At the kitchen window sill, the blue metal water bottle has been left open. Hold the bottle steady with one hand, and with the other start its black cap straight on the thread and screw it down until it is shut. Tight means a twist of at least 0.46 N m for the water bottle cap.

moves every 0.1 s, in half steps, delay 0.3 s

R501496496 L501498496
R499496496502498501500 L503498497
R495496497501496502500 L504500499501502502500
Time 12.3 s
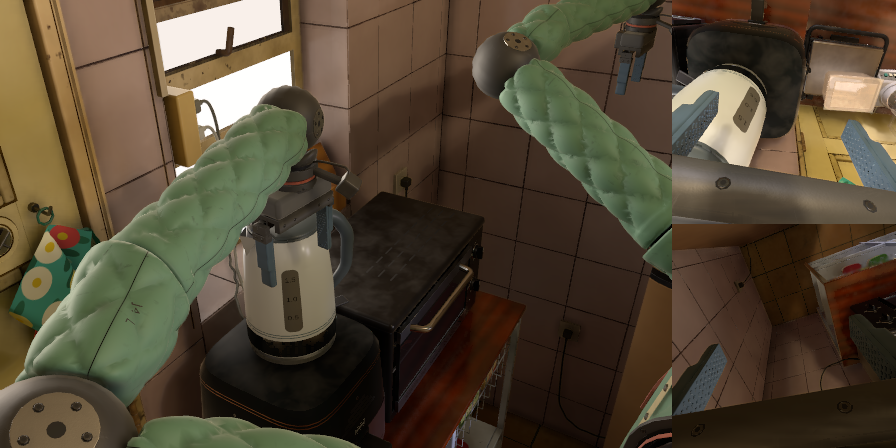C530 R669615602500600500438500422110e577576520 L484623436500600500438500422110e454581313

R489498495501490502500 L512500503503504505500
R485500496501484502500 L518502509503506505500
R477500494503480503500 L527504516505510505500
R471502494503474503500 L534506520505512505500
R466502495505468503500 L542506522506514508500
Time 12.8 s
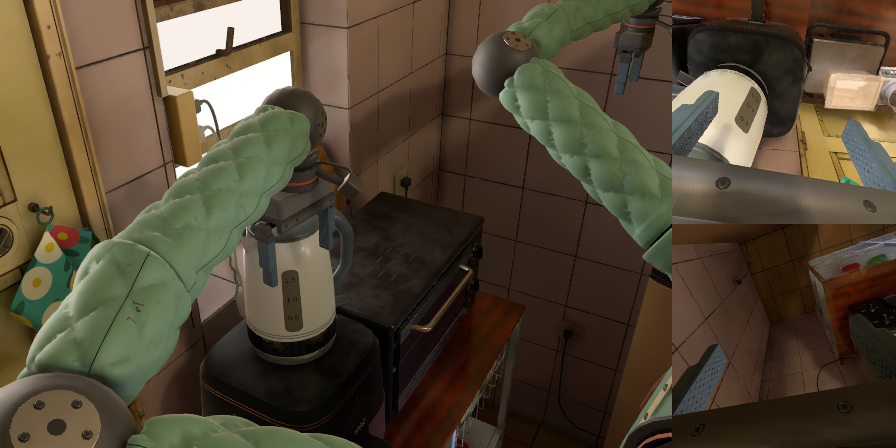C530 R668615602499600501442500419110e576574518 L485623437498600501436499423110e454580315

R466502495507464504500 L547508525506516508500e501492544
R466502495507462504500 L551508526508518508500
R466500495508462502500 L551510526508518508500
R466500495508462502500 L549510526508518508500
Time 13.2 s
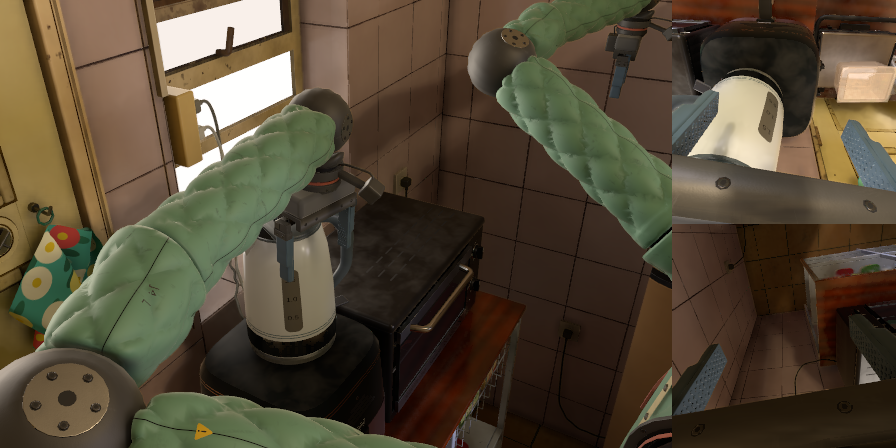C530 R661616602496600503460501408110e573572514 L492625442493600505430499429110e454579321

R466500497510464503500 L548512528507518506500
R465502499509464505500e486486475 L546512529509518506500e502498548
R463504498509462505500 L548514529509518506500
R462502496511462505500 L548512529509518506500
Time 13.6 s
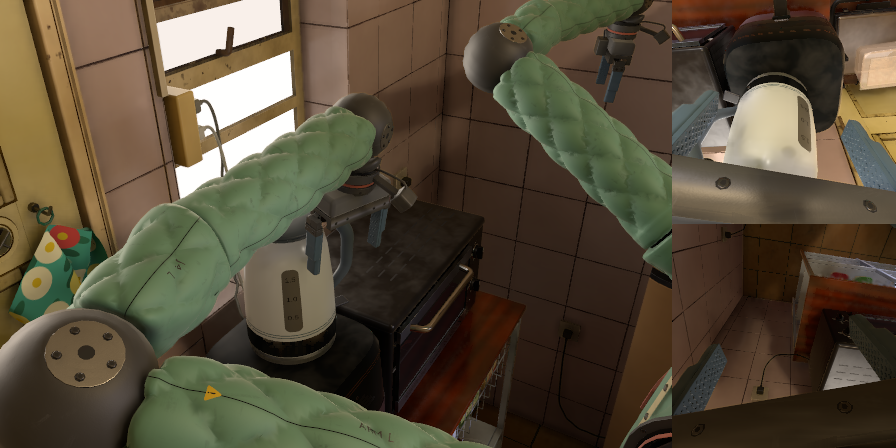C530 R654617602493599507487506401110e570568508 L503628448488599511421497439110e455577330

R460504495511462505500 L547514531509518505500
R458504495511464505500 L544514535512516503500
R454504494509464505500 L544516537512516503500e501510550
R452504493510464503500 L542516538512516503500e502510548
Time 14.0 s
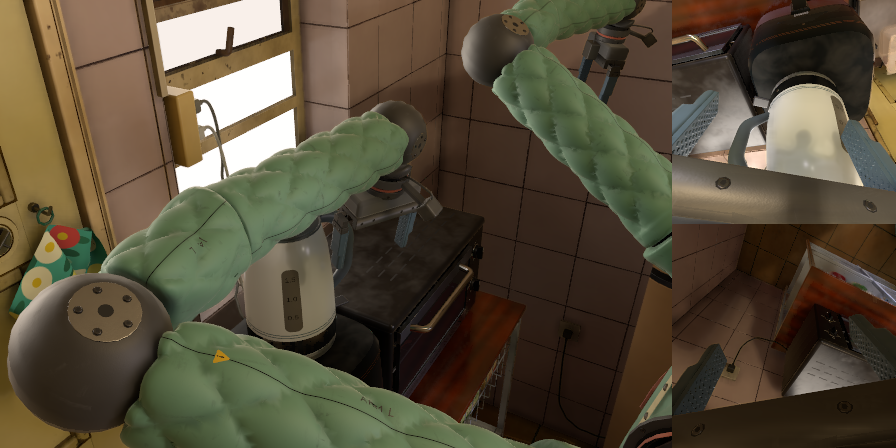C530 R646619602487598511513513402110e568563503 L513631455485597518414496449110e456576339

R450506495511462505500 L541516540512516503500e501514550
R446506492511464505500 L539516541512516501500e500520548
R444506491511464507500 L536514545514516502500
R441508490511464507500 L535516547514516502500
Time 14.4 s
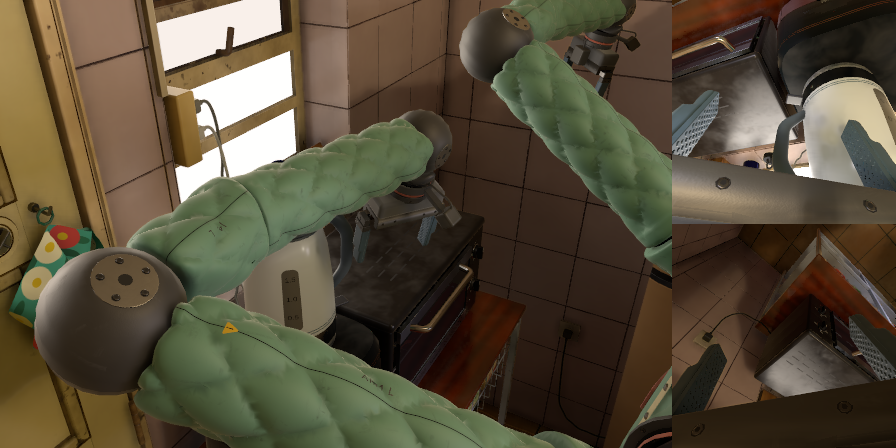C530 R636621602480597514539521410110e566560497 L522635464486595527408498460110e457576348

R441508490511464505500 L533514546515514500500
R437508489511462505500 L532514550515514500500
R435508487511462507500e487494480 L530514551515514500500e502526546
R435506487511464507500e489494480 L528514551515512500500
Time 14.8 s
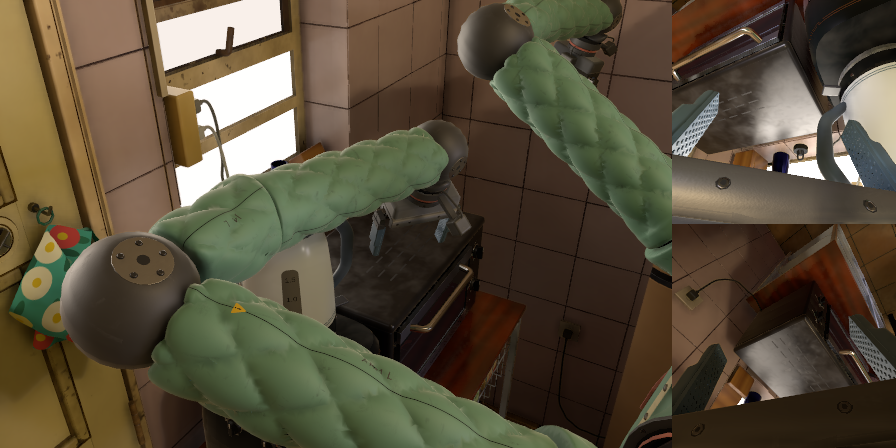C530 R626623601473595515557528423110e565558493 L528639473488592536405499469110e457578355

R433506486512464508500 L528514551515512500500
R431508486512464508500 L525514552516512502500
R428508485513464506470 L523512552516512502500
R424508484513464506500 L523512554516512502500
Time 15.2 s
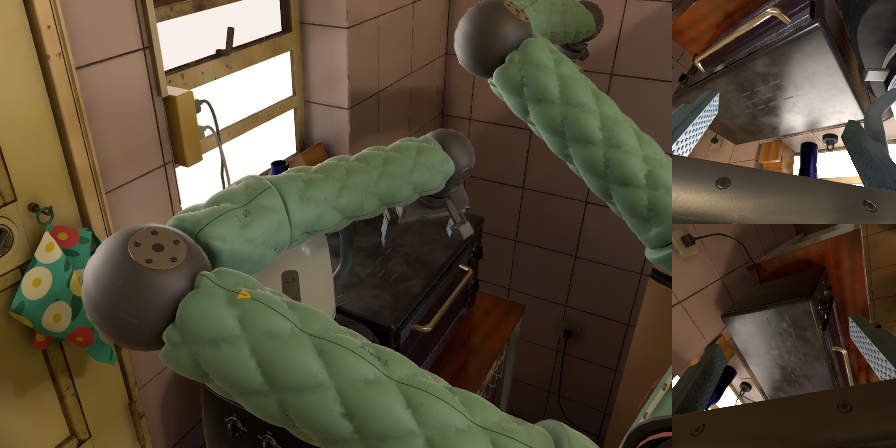C530 R610626599464592514576537447110e562555486 L535643486492588547402502479110e458583367

R424508484512464508500 L521510553517512505500e502532540
R425506486512464508500 L521508553517512505500e506526539
R428508485513464506500 L524508550517510507500
R424508484513464506500 L522506549517510507500
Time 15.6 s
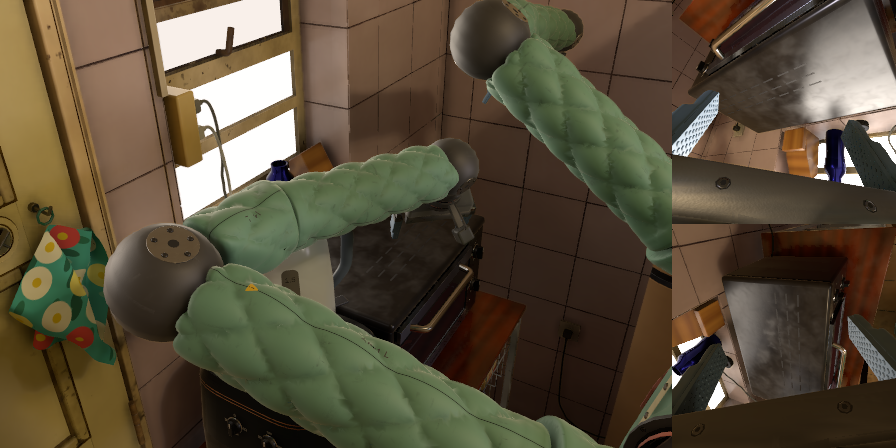C530 R596628597458590512584544469098e559555481 L539646497495583556401502487110e458587373

R422506483515464506500e484510490 L522502549518508509500
R421506485514466508500 L520502547518506511500
R419506484515464506500 L526502549518506511500
R421508487515466506500 L526502550516504510500e518520548
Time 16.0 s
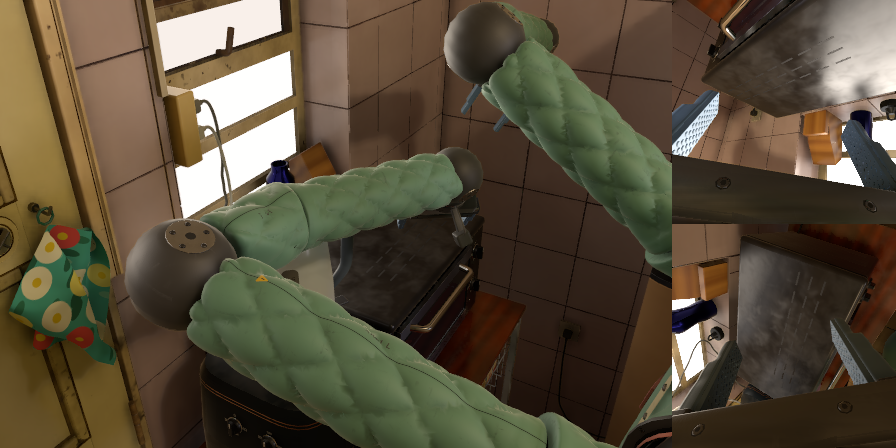C530 R580630594451587508587549496080e557555477 L544648509496575566400499496110e461590382

R417508486517464507500 L525502552516502510500e525520554
R422508489517466507500 L524504550514498508500e523522552
R418506488517466507500 L525506552515496506500e523530554
R418506490517466507500 L525506552513494506500e523532554
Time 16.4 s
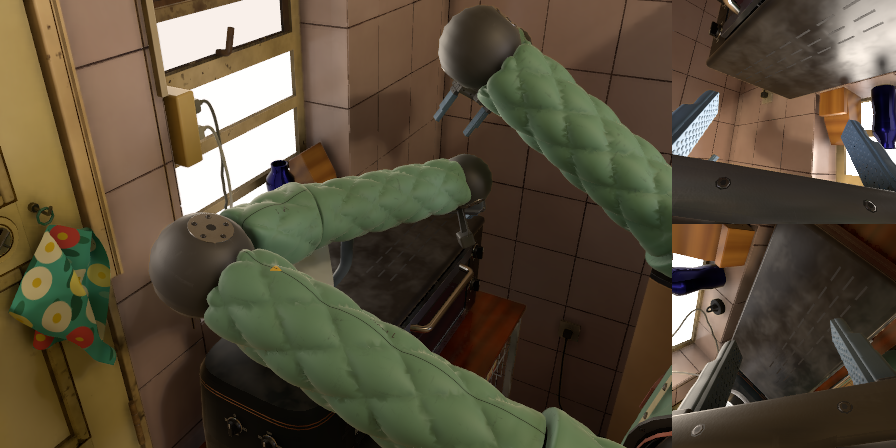C530 R563633592446584504582552524080e554556473 L548649520494567574400491499110e464592392

R418506490519466507500 L524508550512494503500e527534555
R417506492519468505500 L522508549512492501500e524536550
R415506492519466505500 L521508551513492499500e526538550
R415506494519466505500 L524512550513492499500
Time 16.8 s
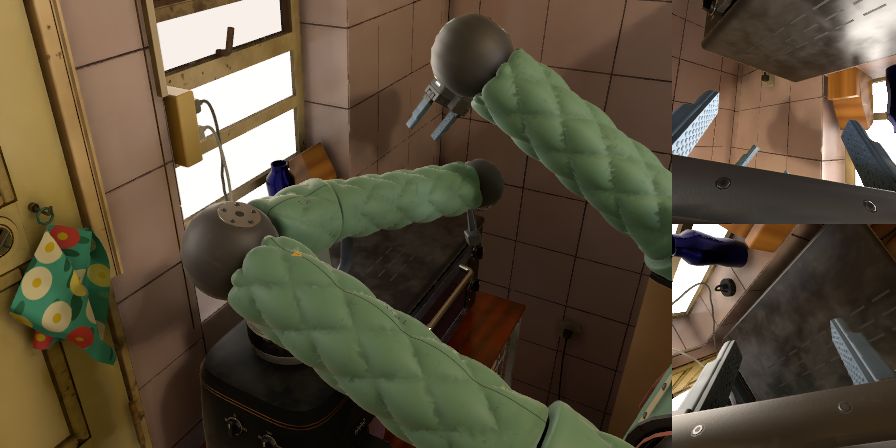C530 R546635591441581499570551549080e551558470 L553651532488559580401486496110e470596403

R416506496521468506500 L522512549513492499500
R414508497521468508500 L524514548511492497500
R416506498521468508500 L525514546511492497500e529542545
R416506498521470506500 L525514546511490497500e533540546
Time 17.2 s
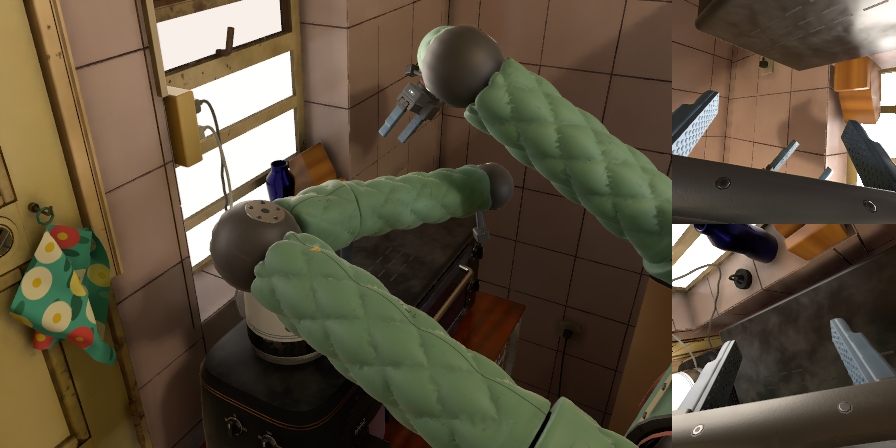C530 R526638590439579495551544574080e547563469 L558654545483551584402487488110e478603416

R414506497523470506500 L526514549511490497500e535544547
R416508498523470506500 L527514545512492495500e536548545
R414508497523470506500 L528516543514492495500e536550543
R414508497523470506500 L526514540512492495500e537548541
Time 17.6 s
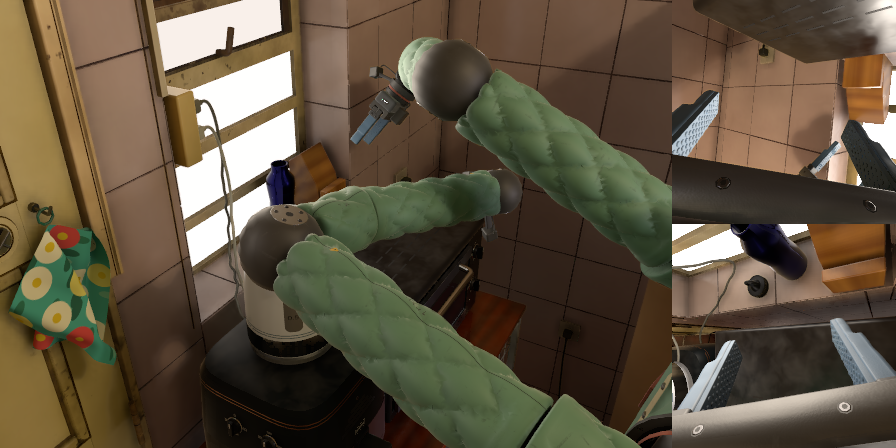C530 R510640590437577493533535588080e544567469 L562657555479546586402490482110e483609424

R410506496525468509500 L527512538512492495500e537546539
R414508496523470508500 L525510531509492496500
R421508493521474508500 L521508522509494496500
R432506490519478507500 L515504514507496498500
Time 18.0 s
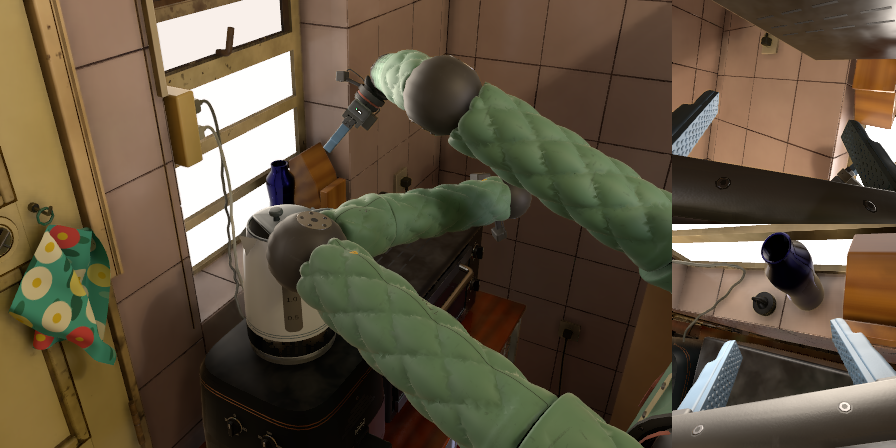C530 R489642591435576491508518598080e541574471 L569662566475539589403496474110e493618434

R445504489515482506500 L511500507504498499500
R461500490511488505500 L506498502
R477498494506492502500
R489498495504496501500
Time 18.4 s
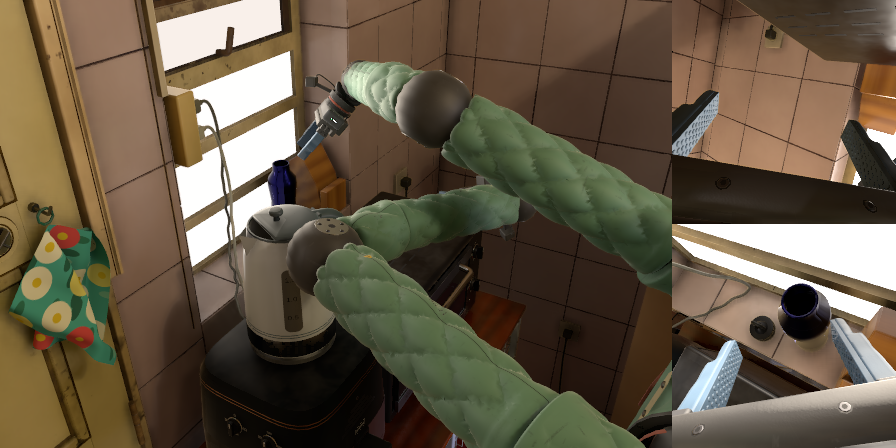C530 R475645590434574490491506599080e539579472 L572664571472535589404499470110e497622438

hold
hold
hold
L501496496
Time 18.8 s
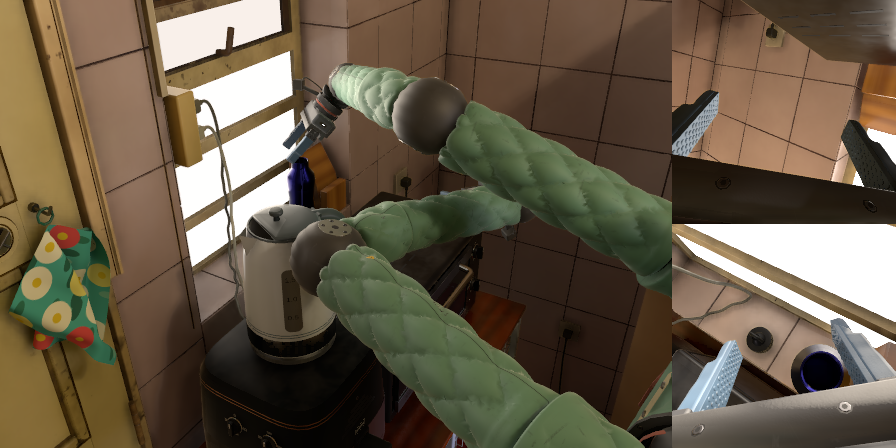C530 R468646590433573489484500599080e538581472 L573664572472534590405499470110e498623439

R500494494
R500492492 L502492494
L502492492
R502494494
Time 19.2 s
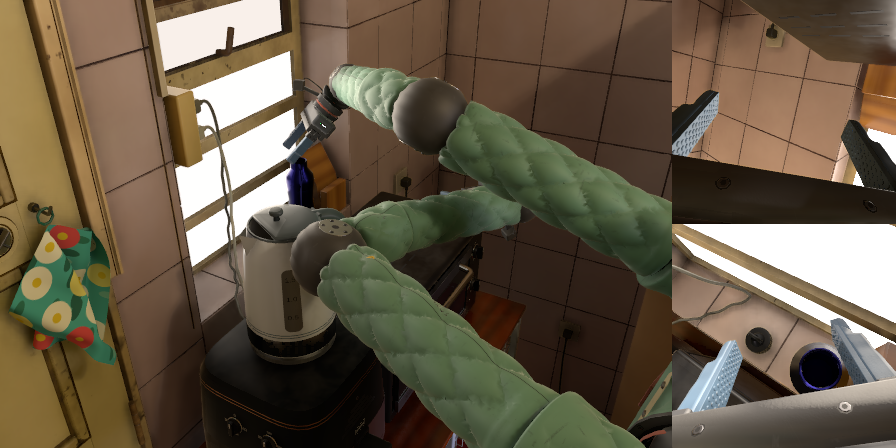C530 R468646590433573489484500599080e538581472 L573664572472534590405499470110e498623438

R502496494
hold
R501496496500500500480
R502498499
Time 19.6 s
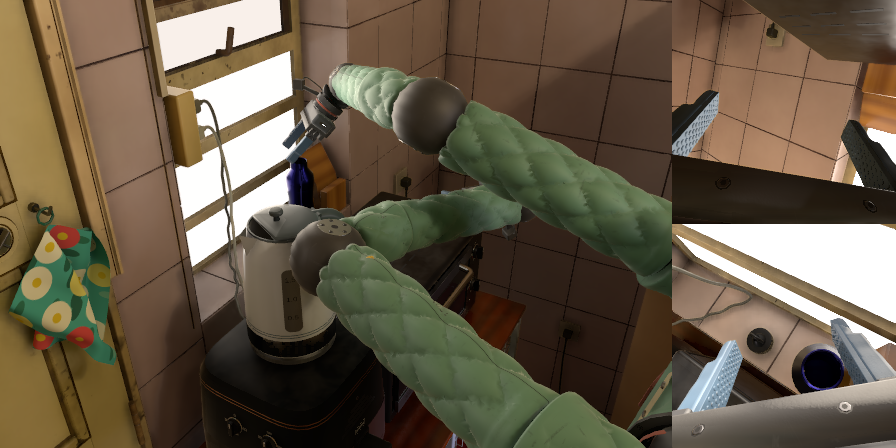C530 R468645589433573489484500599080e538581472 L573664571472534590405499470110e497623438

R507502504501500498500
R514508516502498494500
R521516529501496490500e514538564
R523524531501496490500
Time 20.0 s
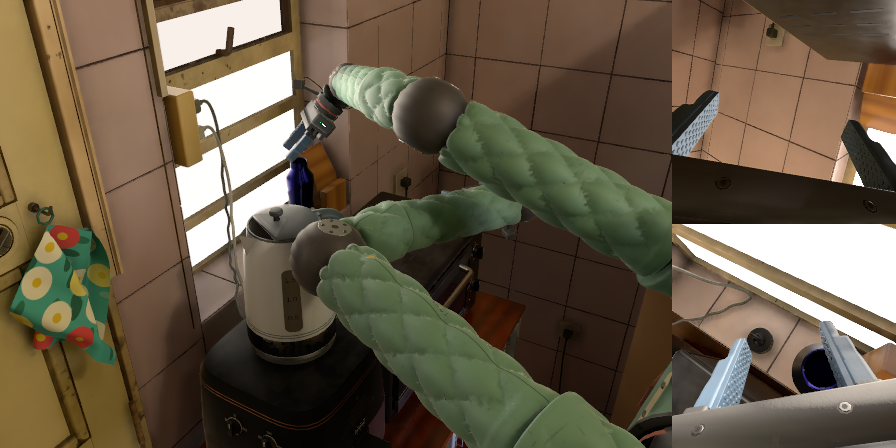C530 R469645589433573489484500599060e538581472 L573664571472534590405499470110e497623438

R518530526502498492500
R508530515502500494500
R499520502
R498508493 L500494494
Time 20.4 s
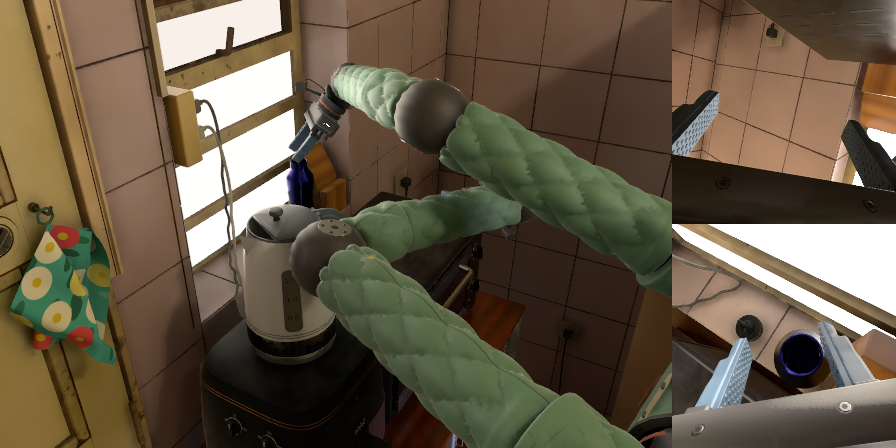C530 R473650596438577488482500598060e539585479 L573664571472534590405499470110e497623438

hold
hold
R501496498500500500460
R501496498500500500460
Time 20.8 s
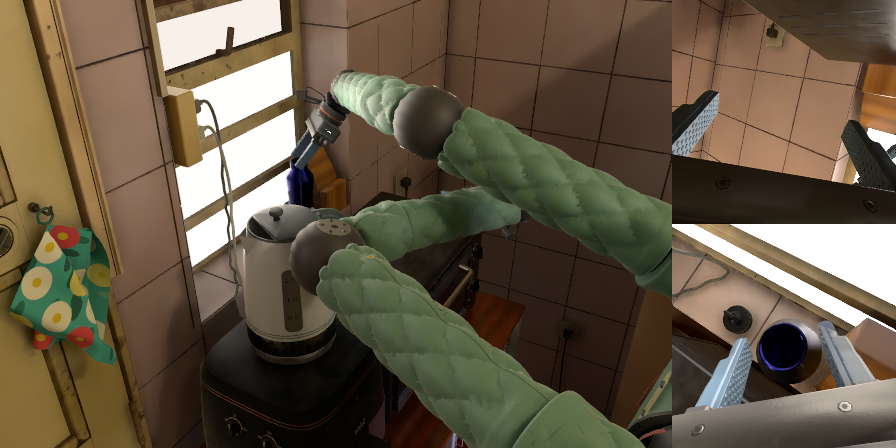C530 R473655597439579488482500598060e539587480 L573664571472534590405499470110e497623438

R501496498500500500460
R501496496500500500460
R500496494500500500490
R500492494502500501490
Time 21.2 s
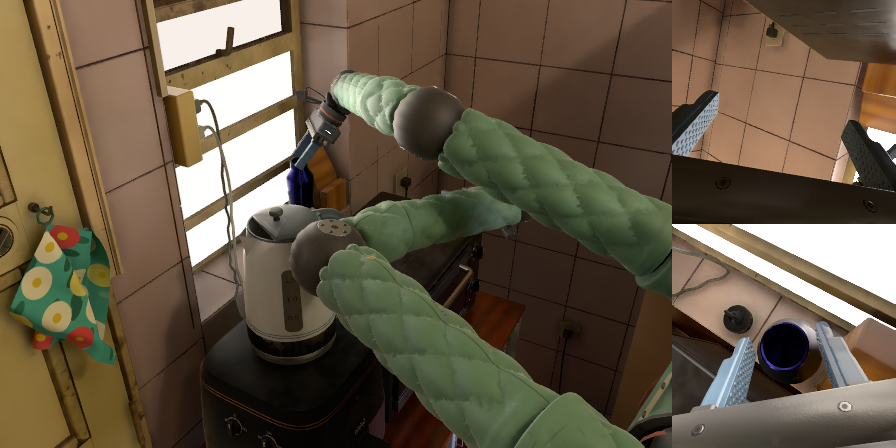C530 R473655597439579488482500598043e539587481 L573664571472534590405499470110e497623438

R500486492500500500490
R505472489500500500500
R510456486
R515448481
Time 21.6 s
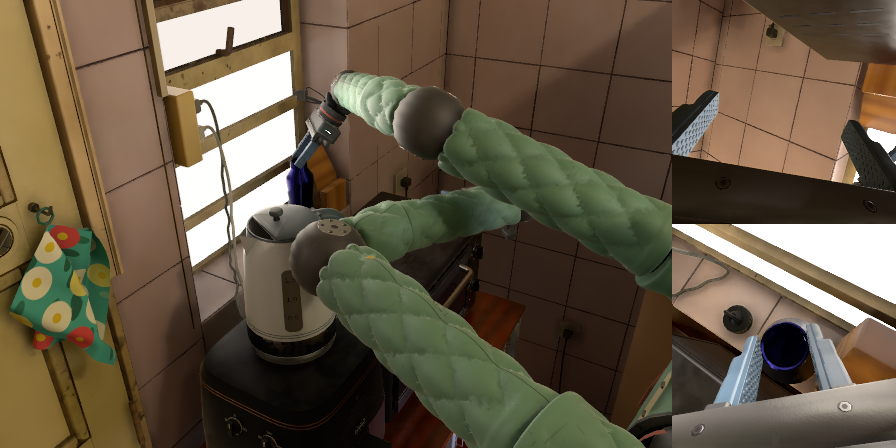C530 R473655597439579489482500598040e539587480 L573664571472534590405499470110e497623438

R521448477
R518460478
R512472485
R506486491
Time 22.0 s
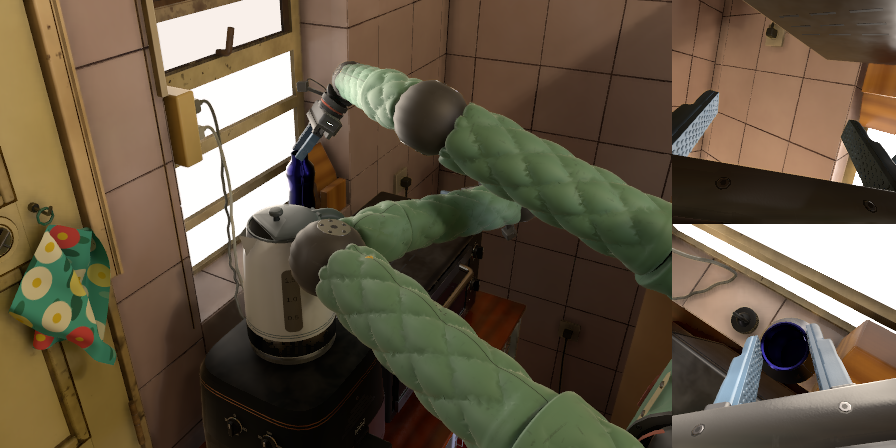C530 R474648595439579489482500598040e539583477 L573664571472534590405499470110e497623438

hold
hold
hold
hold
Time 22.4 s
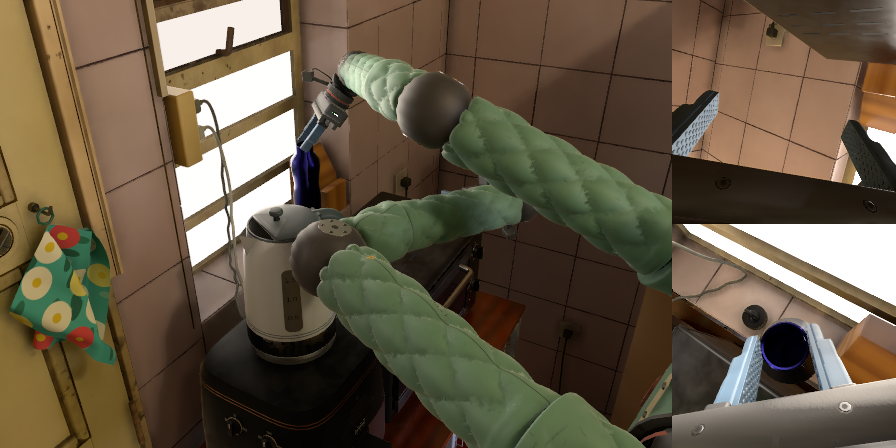C530 R477642593439579489482500598040e540579474 L573664571472534590405499470110e497623438

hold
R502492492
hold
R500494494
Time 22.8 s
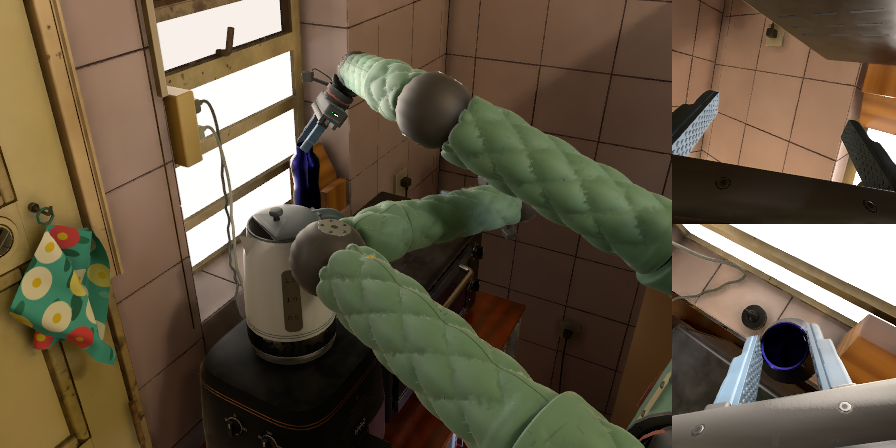C530 R477642593439579489482500598040e540579474 L573664571472534590405499470110e497623438

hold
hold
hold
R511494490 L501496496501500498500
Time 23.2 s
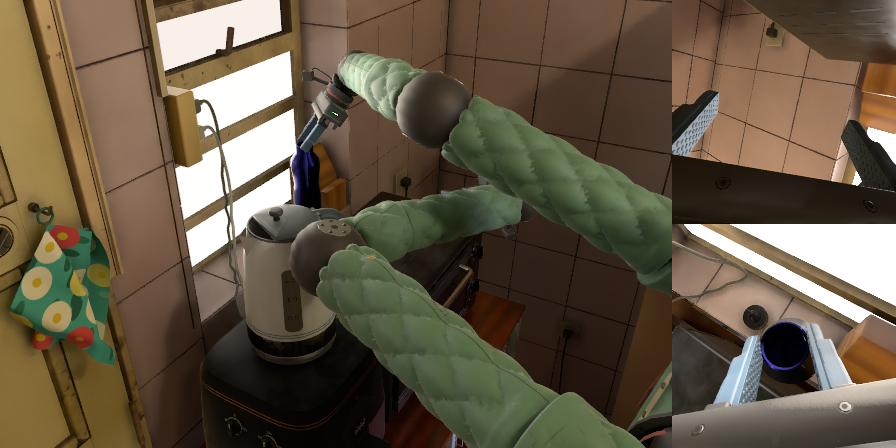C530 R477642592439579489482500598040e540579474 L573664571472534590405499470110e497623438

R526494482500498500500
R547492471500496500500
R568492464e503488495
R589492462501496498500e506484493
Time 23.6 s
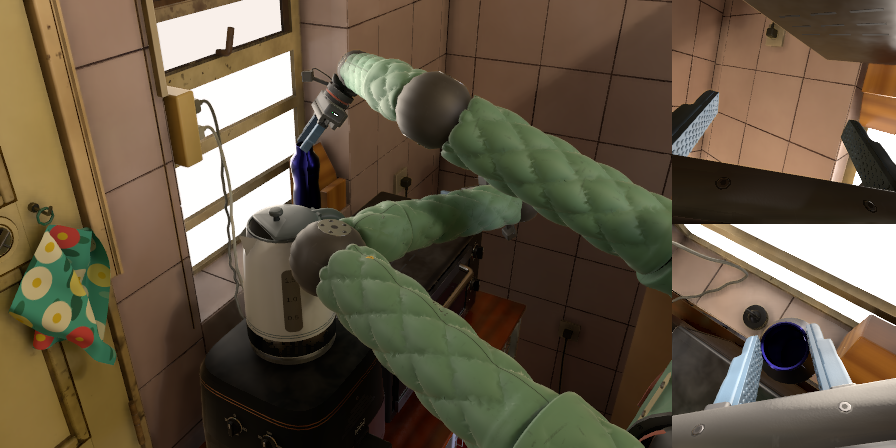C530 R478642592439579489482500598040e539579473 L573664571472534590405500470110e497623438

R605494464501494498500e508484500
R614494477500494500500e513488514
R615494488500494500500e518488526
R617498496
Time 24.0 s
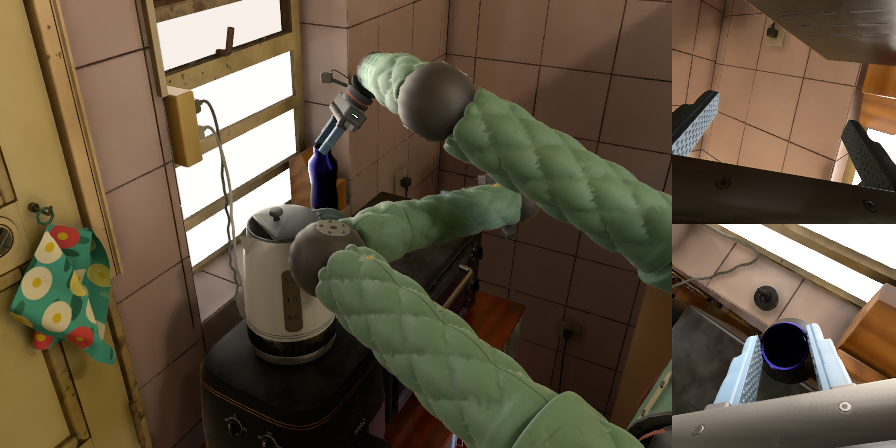C530 R494641585440579487479500598040e540571466 L573664571472534590405500470110e497623438

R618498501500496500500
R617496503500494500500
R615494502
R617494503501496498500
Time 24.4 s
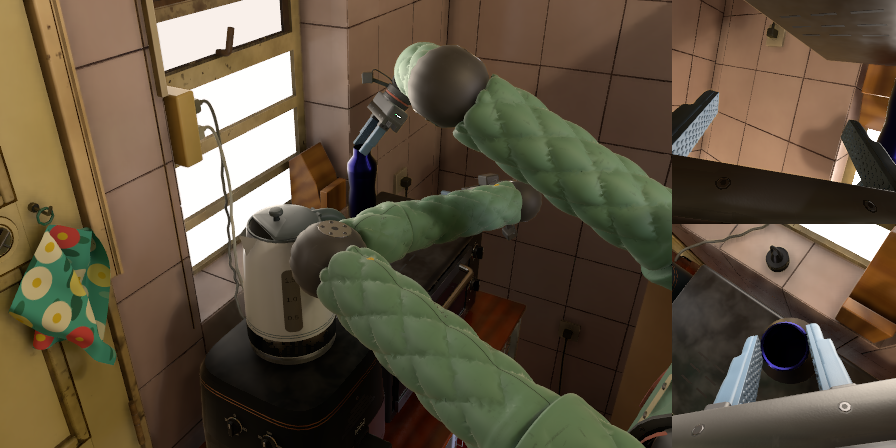C530 R517641583440579486476500597040e544566467 L573664571472534590405500470110e497623438

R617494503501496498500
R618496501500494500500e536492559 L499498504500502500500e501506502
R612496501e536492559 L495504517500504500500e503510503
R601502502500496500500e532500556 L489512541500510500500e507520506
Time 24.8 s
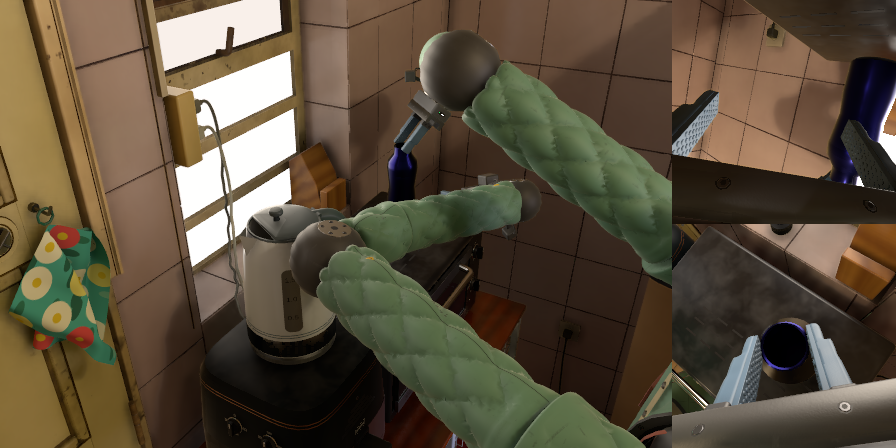C530 R538641585440579484473499596040e548563472 L573664571472534590405500470110e497623438

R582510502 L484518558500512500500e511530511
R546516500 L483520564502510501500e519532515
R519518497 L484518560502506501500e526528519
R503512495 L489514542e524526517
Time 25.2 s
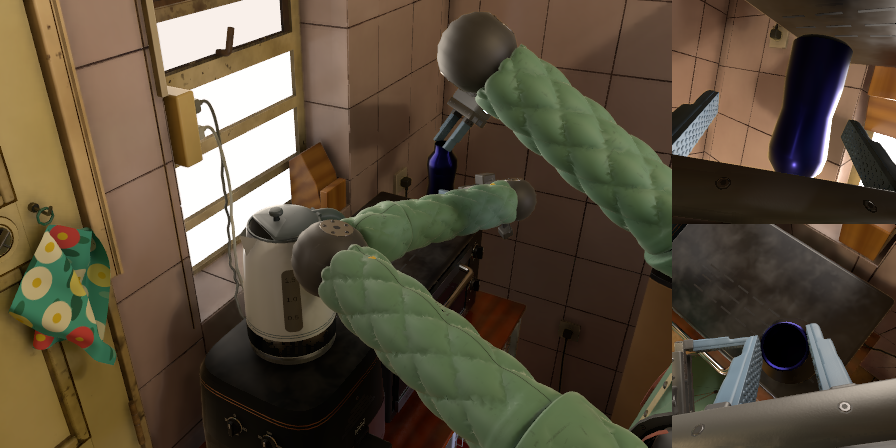C530 R562642586441579482470499595040e556559480 L572665576475535590404500473110e498624439

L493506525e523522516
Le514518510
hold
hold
